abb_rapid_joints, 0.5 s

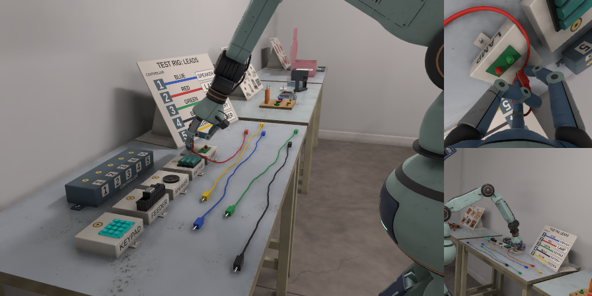R joints 25 46 92 51 24 -88, 575 -204 39, 40 12 -91, 86 28 42, 29, tips 0 29 101, 16 12 147, -16 10 147. Torso joints 284. Base. Camera 191 722 378, 29 -90 -33, -95 -31 0
MoveAbsJ [25.0,45.8,92.4,51.2,24.4,-87.7], vmax, fine, tool0;
g_MoveTo 29.5;
Set_thumb [0.0,28.9,100.9];
Set_index [16.4,11.7,147.4];
Set_middle [-16.5,9.9,146.8];
Set_torso [284.5];
Set_base [0.0,0.0,0.0];

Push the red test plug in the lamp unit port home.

MoveAbsJ [26.1,45.0,95.1,54.2,24.0,-92.0], vmax, fine, tool0;
g_MoveTo 27.0;
Set_thumb [0.0,28.0,102.2];
Set_index [15.4,5.2,145.6];
Set_middle [-17.5,9.0,145.9];
Set_base [-0.2,-0.2,0.0];
